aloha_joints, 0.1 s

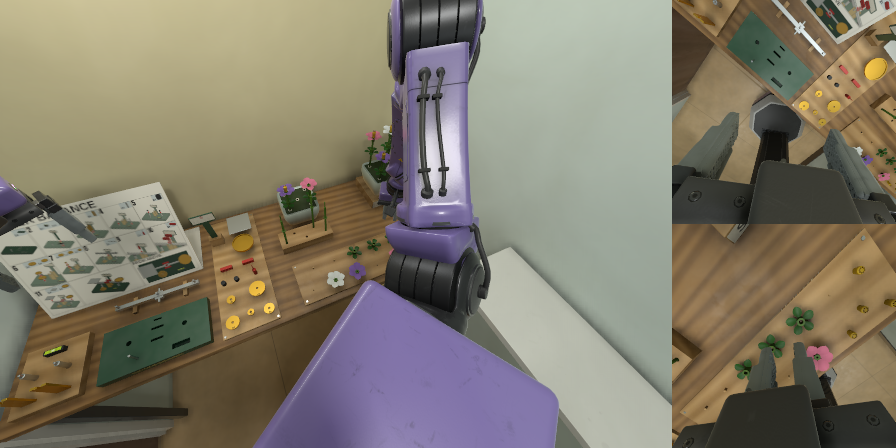R joints 151 28 -56 122 38 -20 -19, 238 -568 136, 4 -8 -100, -92 -40 -1, 22. L joints 141 -7 29 62 16 -96 58, 565 38 404, 0 0 -100, 0 -100 0, 94. Torso joints 829. Base. Head -55 52. Camera 94 -61 730, 35 -50 -79, -82 -58 0
[2.460, -0.126, 0.503, 1.088, 0.285, -1.675, 1.018, 1.00, 2.642, 0.484, -0.977, 2.129, 0.667, -0.356, -0.338, 0.23, 0.829, 0.000, 0.000, 0.000, -0.958, 0.911]

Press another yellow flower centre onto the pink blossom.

[2.461, -0.126, 0.502, 1.088, 0.284, -1.674, 1.017, 1.00, 2.760, 0.636, -1.123, 2.154, 0.588, -0.234, -0.526, 0.23, 0.829, 0.000, 0.000, 0.000, -0.956, 0.911]
